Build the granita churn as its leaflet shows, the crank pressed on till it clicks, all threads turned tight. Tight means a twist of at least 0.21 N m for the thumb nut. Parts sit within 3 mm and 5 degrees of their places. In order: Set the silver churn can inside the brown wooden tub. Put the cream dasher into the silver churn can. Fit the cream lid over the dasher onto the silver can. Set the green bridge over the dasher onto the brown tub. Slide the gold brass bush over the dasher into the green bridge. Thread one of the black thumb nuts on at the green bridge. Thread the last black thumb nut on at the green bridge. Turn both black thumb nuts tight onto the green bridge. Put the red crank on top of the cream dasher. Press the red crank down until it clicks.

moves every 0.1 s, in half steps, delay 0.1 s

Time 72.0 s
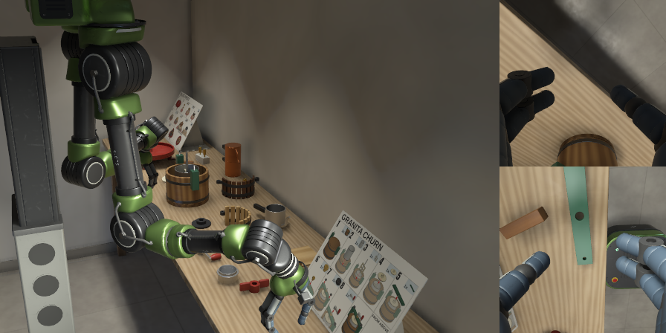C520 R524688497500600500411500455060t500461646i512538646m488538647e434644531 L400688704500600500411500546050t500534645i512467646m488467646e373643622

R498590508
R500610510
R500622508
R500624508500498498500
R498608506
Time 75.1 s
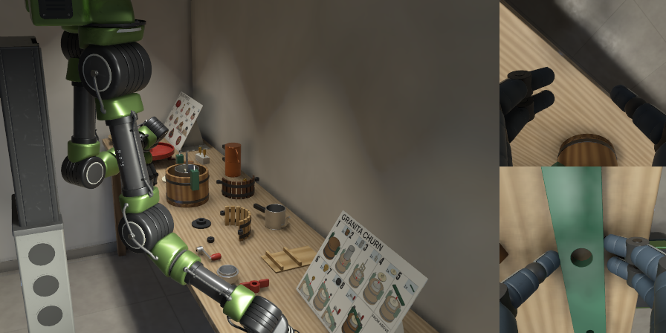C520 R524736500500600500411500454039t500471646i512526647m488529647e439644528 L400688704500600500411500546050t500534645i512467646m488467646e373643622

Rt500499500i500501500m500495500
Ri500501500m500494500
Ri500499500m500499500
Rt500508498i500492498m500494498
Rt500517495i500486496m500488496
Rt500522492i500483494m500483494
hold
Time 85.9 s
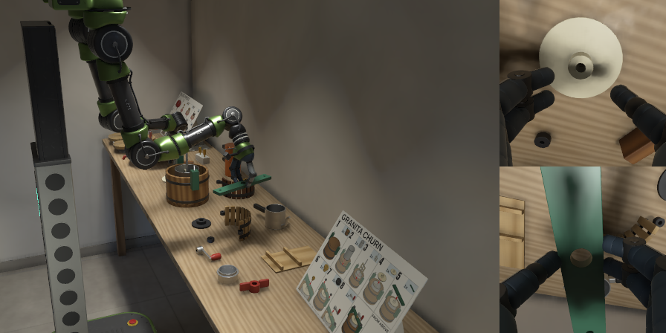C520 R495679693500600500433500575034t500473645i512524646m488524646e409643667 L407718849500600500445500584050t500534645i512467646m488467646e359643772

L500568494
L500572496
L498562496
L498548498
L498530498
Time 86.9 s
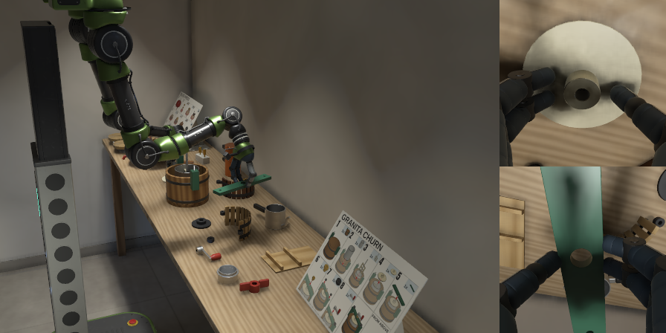C520 R495679693500600500433500575034t500473645i512524646m488524646e409643667 L407733848500600500445500584046t500532645i512469646m488469646e362642776

Lt500496500i500505500m500505500
Lt500496500i500505500m500505500
Lt500496500i500504500m500504500
Lt500496500i500504500m500504500
Lt500496500i500504500m500504500
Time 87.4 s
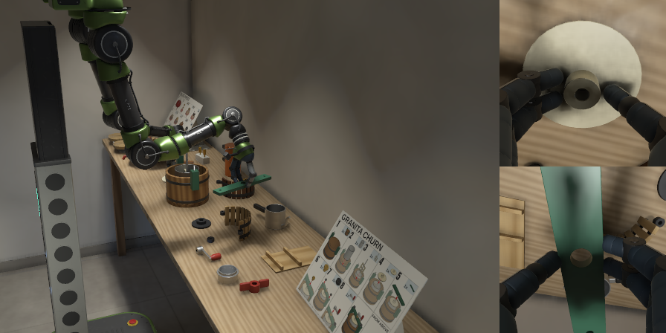C520 R495679693500600500433500575034t500473645i512524646m488524646e409643667 L407733848500600500445500584035t500527645i512475646m488475646e362642776

Lt500496500i500504500m500504500
Lt500496500i500504500m500504500
Lt500496500i500504500m500504500
Lt500496500i500504500m500504500
Lt500501500i500504500m500499500
Lt500496499i500503499m500503499
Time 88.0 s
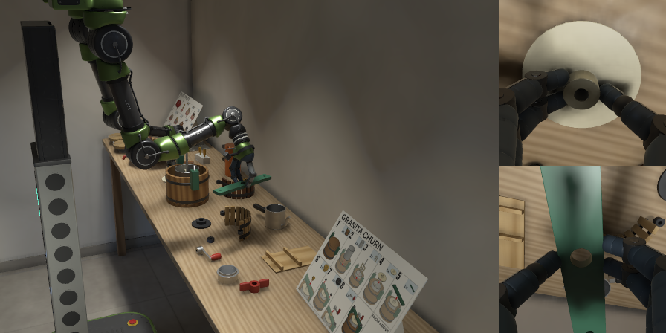C520 R495679693500600500433500575034t500473645i512524646m488524646e409643667 L407733848500600500445500584025t500522645i512480647m488480647e362642776

Lt500488496i500508497m500509497
Lt500481492i500512495m500514495
Rt500519494i500482494 Lt500486495i500510497m500511497
Lt500486495i500511496m500512496
hold
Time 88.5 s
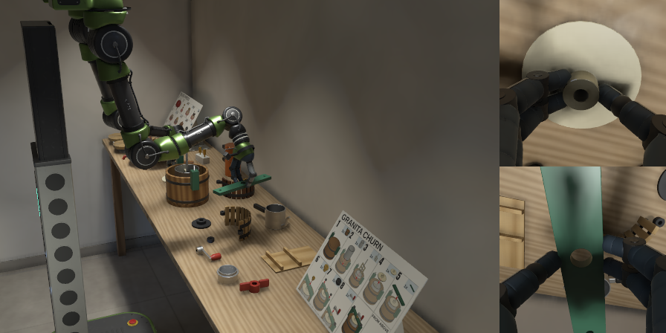C520 R495679693500600500433500575034t500473645i512524646m488524646e409643667 L407733848500600500445500584022t500520644i512482646m488480646e362642776

Lm500513496
Lt500486495i500512496
Lt500485495
hold
L498494498t500484494i500513495m500514495
L500468498
L502436496m500515495
L506404492494502498500t500483493i500514495
L508382486488506496500t500482493i500515495m500516495
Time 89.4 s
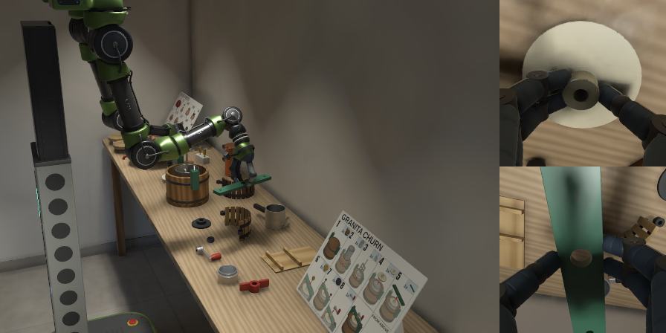C520 R495679693500600500433500575034t500473645i512524646m488524646e409643667 L408730848500600500445500584021t500520644i512482646m488481646e361642775

L514368480480508494500t500481492m500516494
L518362476472510492500
L522358472470512492500i500515494
L524358468474516492500
L527362458484516492500
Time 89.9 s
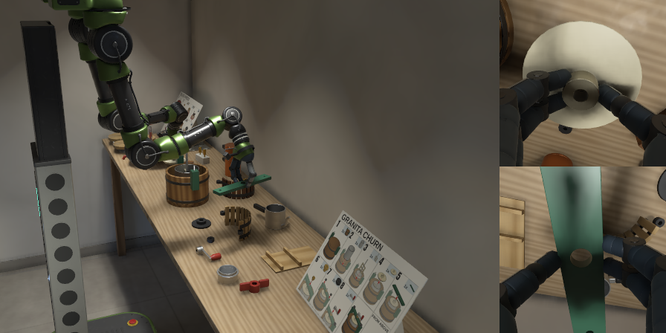C520 R495679693500600500433500575034t500473645i512524646m488524646e409643667 L410705844504599487449513585021t500520644i512482646m488481646e359643772

L529368446492518494500
L535384424500518498500
L541402403506520500500
L545426385510520502500
L546446373510522502500
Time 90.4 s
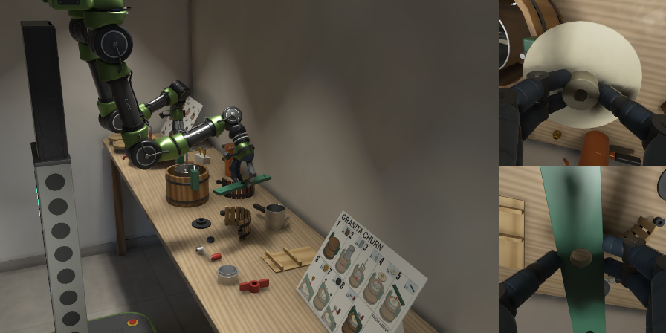C520 R495679693500600500433500575034t500473645i512524646m488524646e409643667 L417680833505598482461519590021t500520644i512482646m488481646e359643770

L546462365514522500500
L546470363516524500500
L546482361520524500500
L544492365520522500500
L535514392516518500500
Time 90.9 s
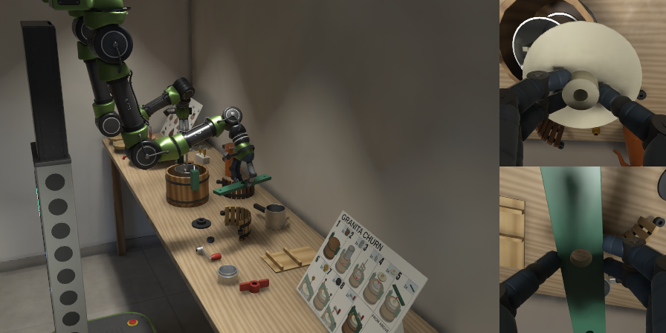C520 R495679693500600500433500575034t500473645i512524646m488524646e409643667 L427672807502600492475508597021t500520644i512482646m488481646e355644762

L521530422512512502500
L509530456
hold
hold
hold
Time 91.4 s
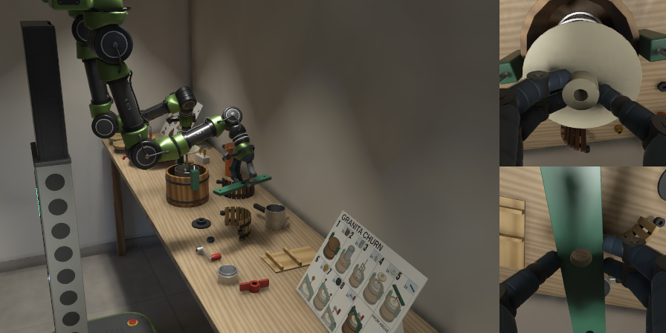C520 R495679692500600500433500575034t500473645i512524646m488524646e409643667 L432676792500600501483499599021t500520644i512482646m488481646e353645759

hold
hold
L498500500498500500500
L496504500494500498500
L496508502
L496512502494500498500
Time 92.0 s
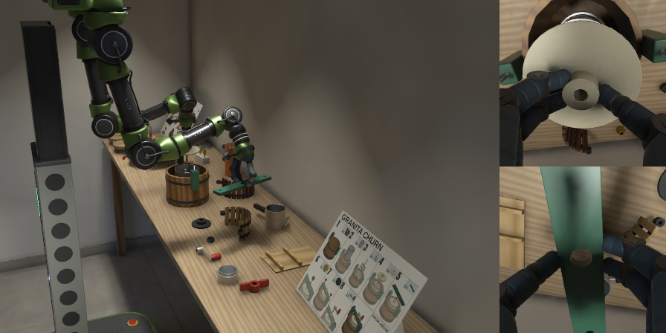C520 R495679693500600500433500575034t500473645i512524646m488524646e409643667 L432677791501600499483501599021t500520644i512482646m488481646e353645759

L496512500
L498512500
L498510500t500482493i500516494m500517493
hold
hold
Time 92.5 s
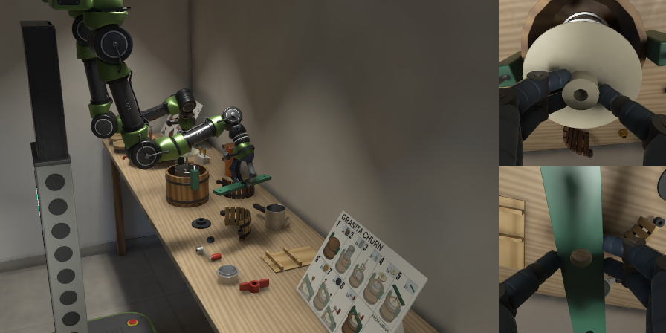C520 R495679693500600500433500575034t500473645i512524646m488524646e409643667 L432679792501600497483503599021t500520644i512482646m488481646e352645759

hold
hold
L496520498
L496540496
L496558496
L496562496
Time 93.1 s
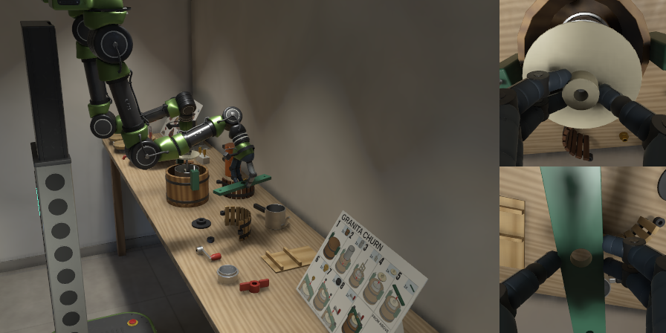C520 R495679693500600500433500575034t500473645i512524646m488524646e409643667 L432683792501600497483503599021t500520644i512482646m488481646e351645759

L496562498
L496558498
L496548500
L498536500
L498524500
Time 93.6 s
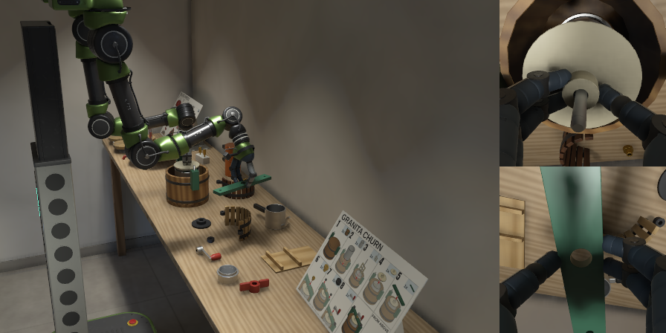C520 R495679693500600500433500575034t500473645i512524646m488524646e409643667 L431695791501600497483503599021t500520644i512482646m488481646e349645759

L498518498
hold
hold
L498502500
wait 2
Lt500487496i500512496m500513496
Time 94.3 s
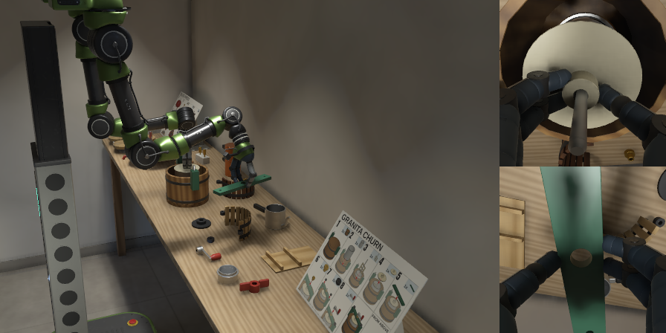C520 R495679692500600500433500575034t500473645i512524646m488524646e409643667 L432698791501600497483503599021t500520644i512482646m488481646e349645759

Lt500495499i500504499m500504499
Lt500501500i500499500m500499500
Lt500502500i500498500m500498500
Lt500503500i500497500m500497500
Lt500504500i500496500m500496500
Lt500512501i500488500m500490500
Lt500514501i500490500
Lt500515501
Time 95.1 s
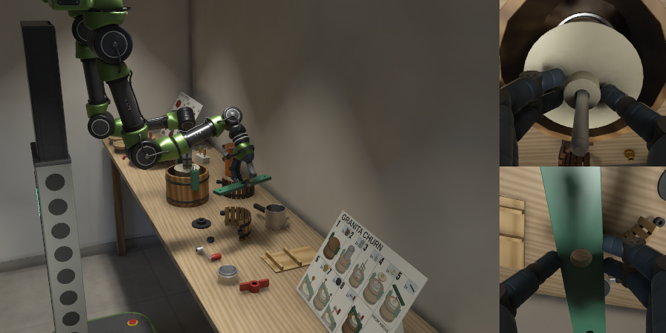C520 R495679693500600500433500575034t500473645i512524646m488524646e409643667 L432698791501600497483503599036t500526644i512473646m488473647e349645759

Lt500512501
R494496504500498500500 L496498500t500509501
R482496528500490500500 L496480500
R465494558500480502500 L496456500t500503501
R445494589500470502500 L496430502t500496500
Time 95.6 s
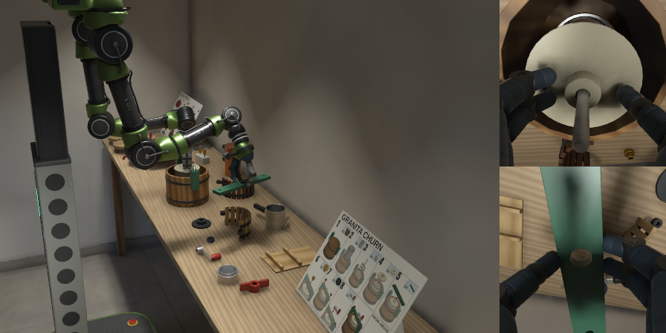C520 R494679695500600500431500573034t500473645i512524646m488524646e409643667 L431697791501600497483503599055t500541646i512468646m488468646e349645758

R431492609500462504500 L494416506500498500500t500493500
R423492621500458504500 L480418522500492500500t500493500
R422492625500456504500 L462430540500484500500
R420492627500454502500 L445454561500476500500
R420490627502454502500 L433476577500470500500
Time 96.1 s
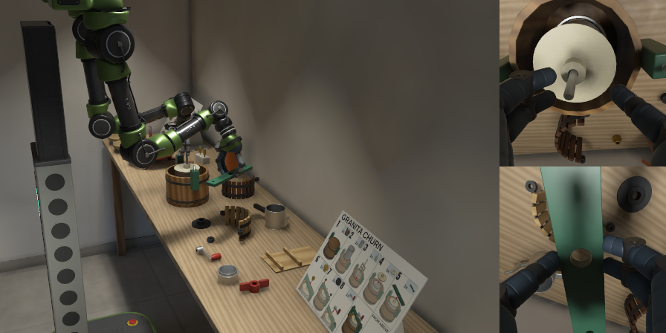C520 R481678716498600499415499552034t500473645i512524646m488524646e405643670 L428682795502600497478503598048t500534646i512468646m488468646e350645759

R418488627502454502500 L425492583500466500500
R418488625502454502500 L421498587500464500500
R418490625502454502500 L419500587500464500500m500503500
R415492623502454502500 L419500587502462500500m500501500
R415490623502454500500 L419500585502462500500
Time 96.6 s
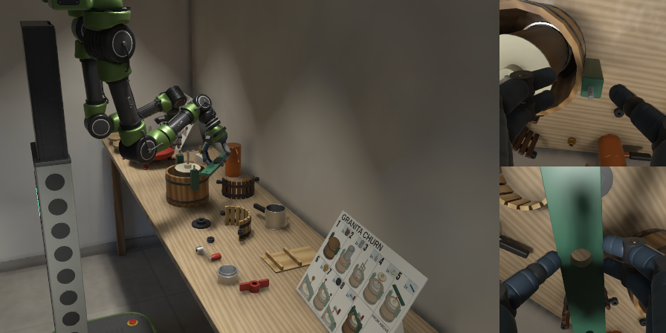C520 R465676742497600498403498523034t500473645i512524646m488524646e404642676 L414680812503600497456504590048t500533646i512468646m488468647e346645758

R413492621502454500500 L419500583502462502500
R413488621504454500500 L419498583502462502500
R413486619504456500500 L419498583502462502500
R413482619504456500500 L419498581502462500500
R413480619504456500500 L421498577500464500500
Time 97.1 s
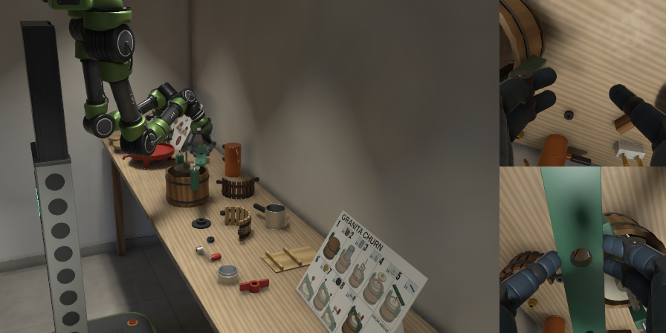C520 R449675766498600499400498492034t500473645i512524646m488524646e402640686 L398680829503600498434504575048t500533646i512468646m488468647e347645759

R413490617504454500500 L433498565500470500500
R417504611502454498500 L447498549500476502500
R435526585502464496500 L466496528
R455544557502474496500 L482496512
R476554526502486498500
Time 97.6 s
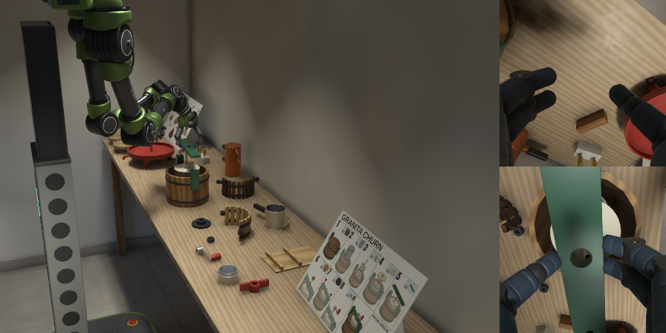C520 R433676789500600499407499463034t500473645i512524646m488524646e400635698 L387680841503600498422504563048t500533646i512468646m488468647e349645763

R490554508
R496538500
R498520498
hold
hold
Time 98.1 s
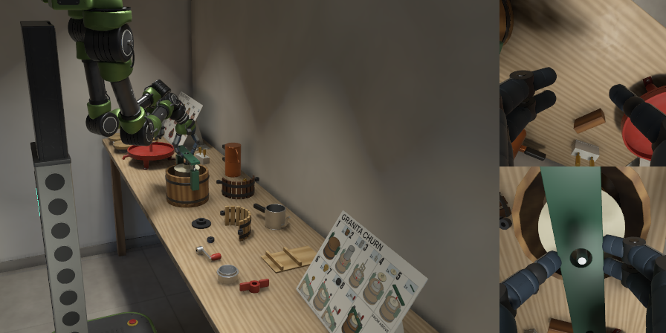C520 R431685791500600499409500459034t500473645i512524646m488524646e398634699 L386680841503600498422503562048t500533646i512468646m488468647e349645763

hold
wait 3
R500496496
R502496494 L500498496
hold
hold
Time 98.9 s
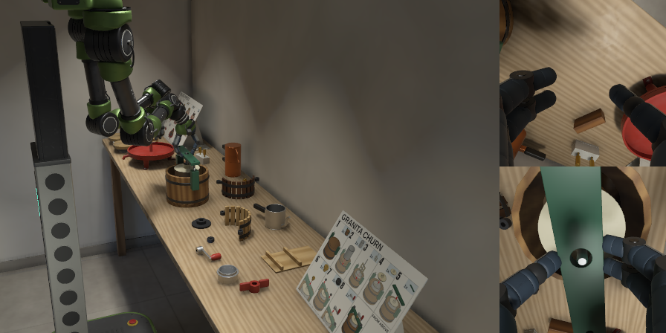C520 R431685791500600499409500459034t500473645i512524646m488524646e399635699 L386680841503600498422503562048t500533646i512468646m488468647e349645763

hold
hold
R498498496
R496502498498500502500
R496508498
R496510498
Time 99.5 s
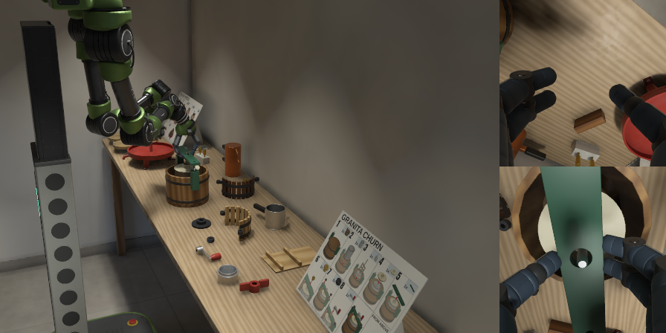C520 R431685791500600499409499459034t500473645i512524646m488524646e399635699 L387680841503600498422503562048t500533646i512468646m488468647e349645763

R498512498
R498512498
R500512496
R500512496
R500512496 L498498496
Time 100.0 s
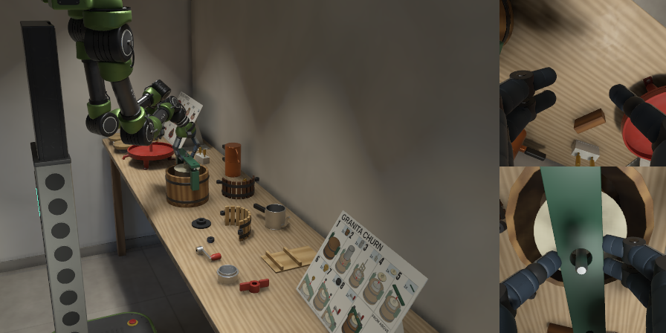C520 R431688791499600498409498459034t500473645i512524646m488524646e399634700 L387680841503600498422503562048t500533646i512468646m488468647e349645763

R498512498
R498512498
R498510498m500482494
R498508496
R500504496
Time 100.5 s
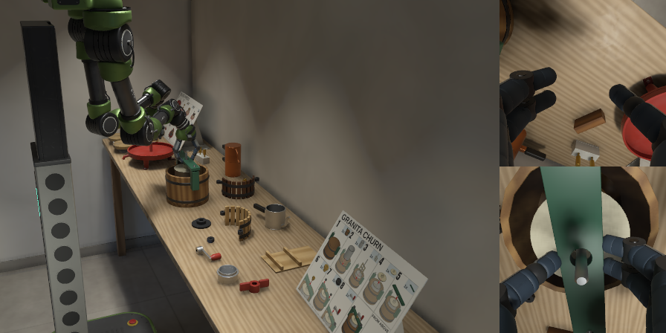C520 R431691791499600498409498459034t500473645i512524646m488524646e399634699 L386680841503600498422503562048t500533646i512468646m488468647e349645763

hold
R500498498
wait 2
R498500498t500515496i500485495m500486495
Rt500506499i500494499m500494499
Rt500499500i500501500m500501500
Rt500498500i500502500m500502500
Rt500497500i500503500m500503500
Rt500497500i500504500m500504500
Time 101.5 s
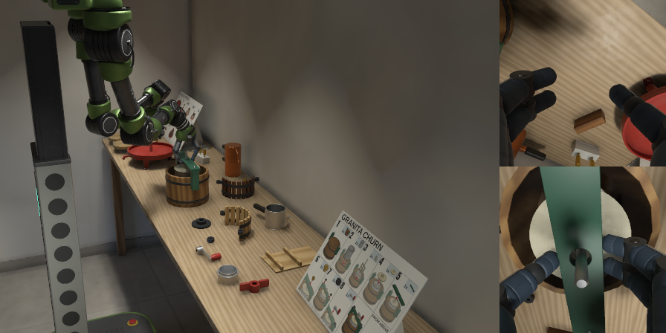C520 R431692791499600498409499459038t500470645i512525647m488525647e399634700 L386680841503600498422503562048t500533646i512468646m488468647e349645763

Rt500492500i500510500m500510500
Rt500494500
Rt500496500
hold
R500494496 L502498496t500499499
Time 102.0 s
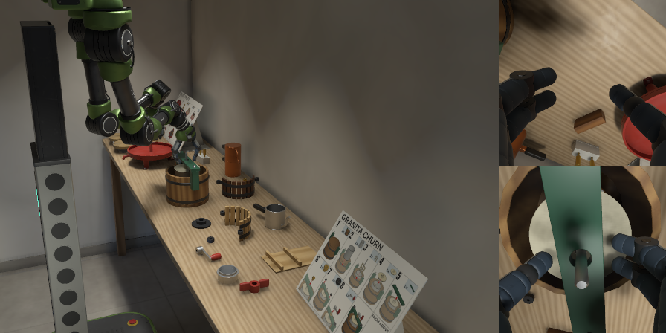C520 R431692791499600498409498459054t500463645i512535647m488535646e399634700 L386680841503600498422503562048t500533646i512468646m488468647e349645763

R500470496 L514498488500510500500t500495499i500503500m500503500
R500442494t500503500i500498500m500498500 L532498478500524498500t500499500i500501500m500501500
R510422480502504500500t500505500i500496500m500496500 L554498461500542498500t500495499i500504499m500504499
R523418456504508500500t500502500i500498500m500498500 L569498451500556498500t500501500i500500501m500500501
R541438423506512498500t500506499i500495499m500495499 L579498443500564500500i500499500m500499500
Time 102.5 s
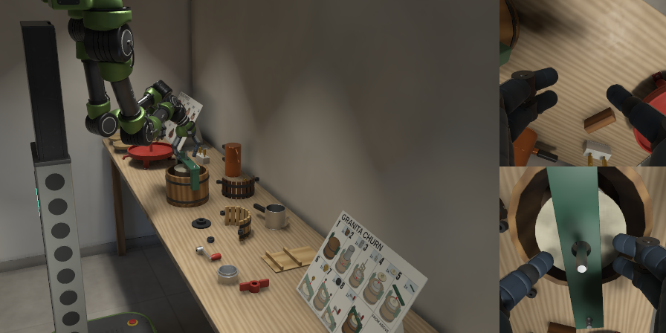C520 R431685790499600499409499460052t500465645i512534647m488534646e399635699 L391680838503600498429504570043t500530645i512470646m488470646e348645762

R557464397506516498500t500499500i500500501m500500501 L585496439500566500500
R565486377506522498500i500501500m500501500 L587498437502568500500
R568494371504524498500t500497501i500502500 L587498437502568498500
R568498367502526498500m500501500 L585498437502568498500
R566498367502526498500 L585498437502566500500
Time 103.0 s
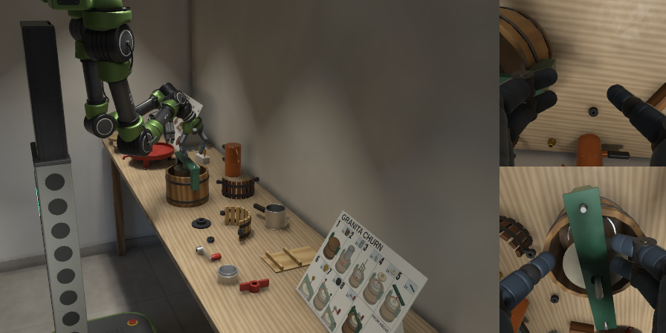C520 R442678772500600503404501471050t500466645i512533647m488533647e399640684 L407680827501600497466503594045t500531645i512469646m488469646e347645759

R564500365500528498500 L583498437504564500500m500501500
R564500365500530500500 L581498439504560500500
R564500365498532500500 L567498447504552500500
R562498365498534500500 L554498459504540498500
R560498365498534500500 L532498474502526498500
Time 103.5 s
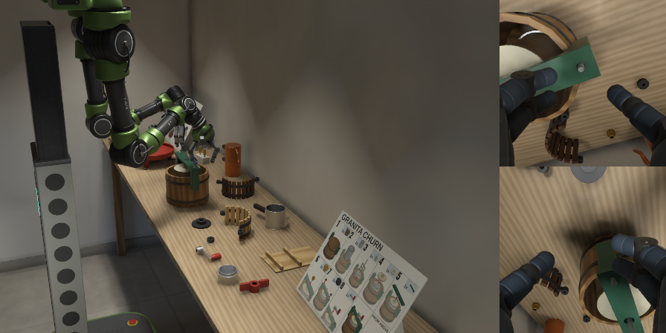C520 R457678743501600504400501492051t500465645i512533646m488534647e396644666 L425680814500600499512501599044t500531645i512469646m488470646e348645759

R558498363496536500500 L516498486
R558498363496538502500
R556498363496538502500
R556500363496540502500
R554500363496542502500
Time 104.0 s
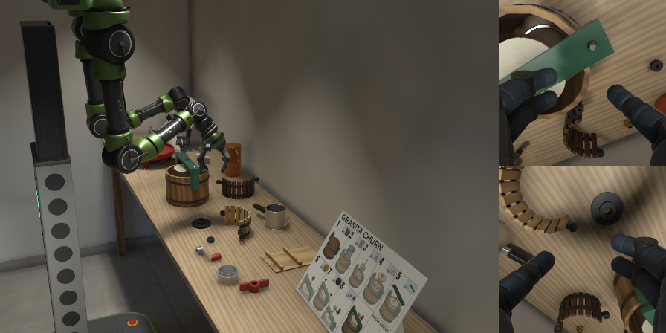C520 R468677718500600502401500515051t500465645i512533646m488534647e393645660 L428680812500600500520500598044t500531645i512469646m488470646e348645759

R554500363496542502500
R552498365496542502500
R547498379496538502500
R537498402496532502500
R523498436498522500500
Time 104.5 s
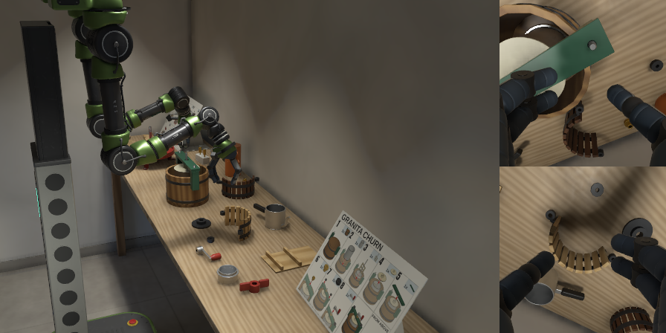C520 R479677692499600501409498542051t500465645i512533646m488534647e391645658 L428680812501600500520500598044t500531645i512469646m488470646e348645759

R512498466
hold
hold
R498498498
hold
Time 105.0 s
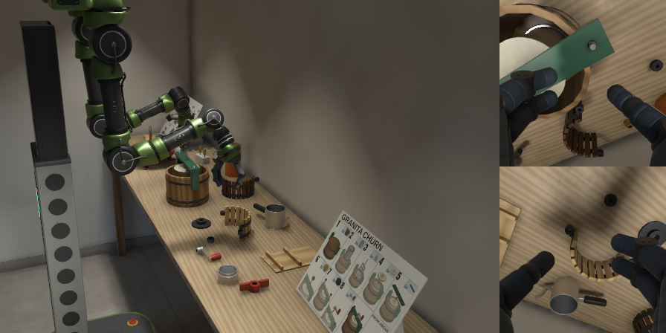C520 R482677684499600500414499550051t500465645i512533646m488534647e392645658 L428680812501600500520500598044t500531645i512469646m488470646e348645759

hold
hold
R498500500
R496500502 L498500500
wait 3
L498498500
hold
hold
B502500500
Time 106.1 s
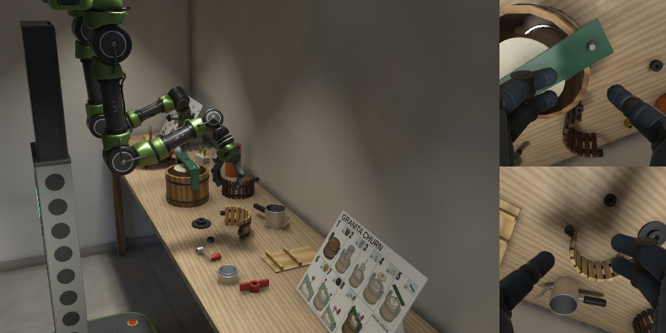C520 R482678684499600500414499550051t500465645i512533646m488534647e392645658 L428680812501600500520500598044t500531645i512469646m488470646e348645759

B510500500
L498500500 B521500500
B532500500
B542500500
B549500500
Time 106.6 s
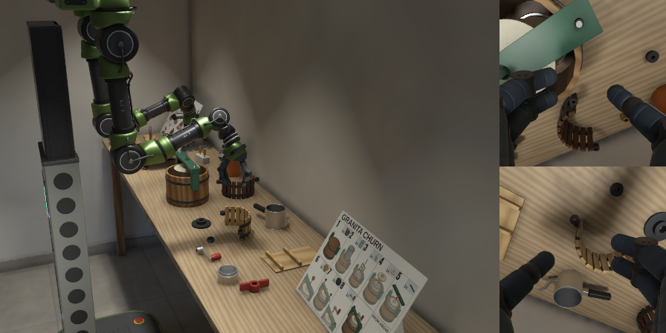C520 R492677689499600500413499550051t500465645i512533646m488534647e404645663 L438680817501600500520500598044t500531645i512469646m488470646e360645764

B553500500
B553501500
B551501500
B546500500
B539500501
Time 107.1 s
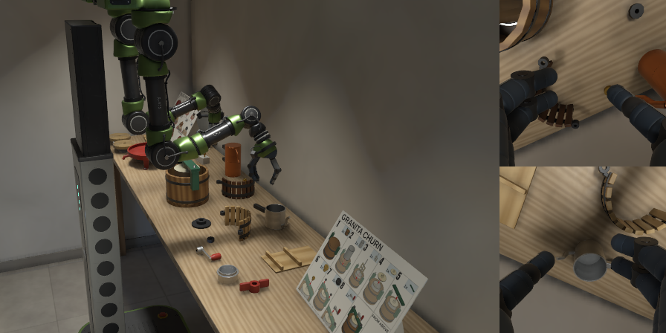C520 R517678700498600500414499550051t500465645i512533646m488534647e424645672 L463680828500600500520500598044t500531645i512469646m488470646e380645774

B530500501
B519500500
B508500499
hold
hold
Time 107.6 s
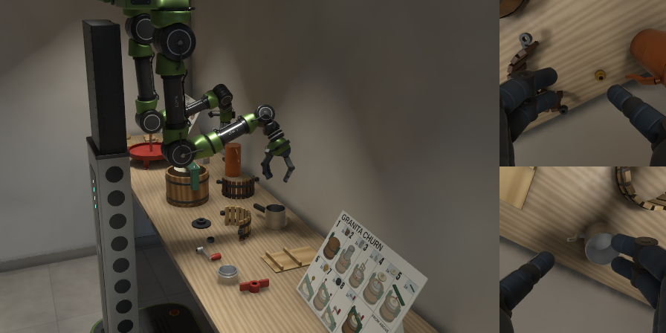C520 R527678705498600500414499550051t500465645i512533646m488534647e436645678 L473680833500600500520500598044t500531645i512469646m488470646e392645779

hold
hold
hold
hold
hold
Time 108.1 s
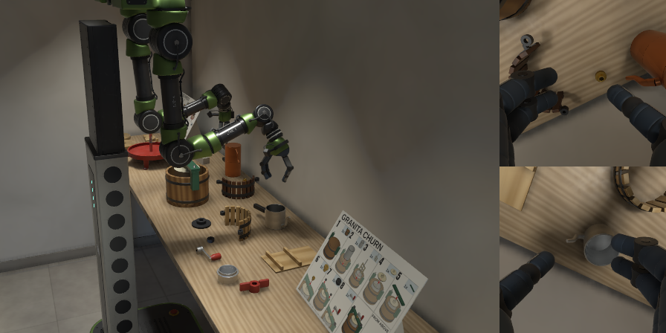C520 R527678705498600500413499550051t500465645i512533646m488534647e437645678 L473680833500600500520500598044t500531645i512469646m488470646e393645780

hold
hold
L524512510
L554528523
L584550537
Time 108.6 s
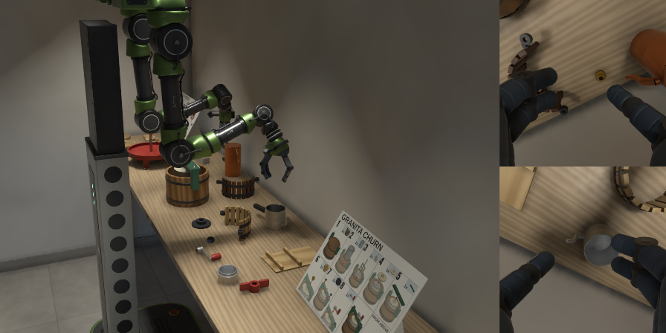C520 R526677704499600500413499550051t500465645i512533646m488534647e437645678 L474681833501600500520500598044t500531645i512469646m488470646e393645780

L599568543
L595588541
L582604533
R496498498 L558620523
L538628516
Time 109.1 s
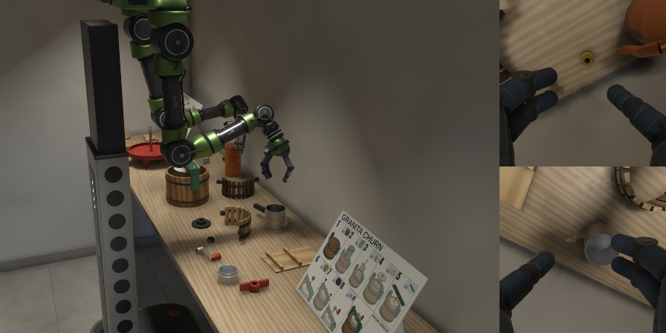C520 R527678704499600500413499550051t500465645i512533646m488534647e437645678 L493699842500600500520500598044t500531645i512469646m488470646e411642788

L520620508
L508600502
L502564500
L498534498
hold
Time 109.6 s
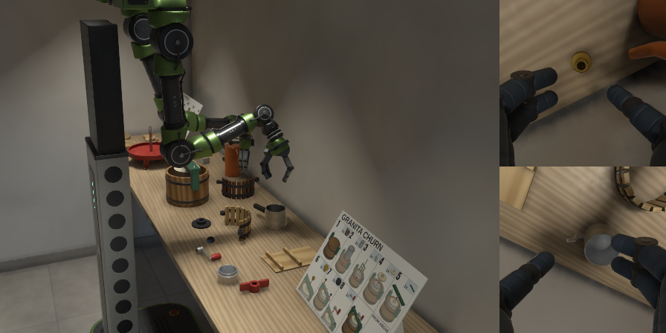C520 R527678704499600500413499550051t500465645i512533646m488534647e437645678 L496717843500600500520500598044t500531645i512469646m488470646e416640790

hold
hold
hold
L500522500500502502500
L502546500
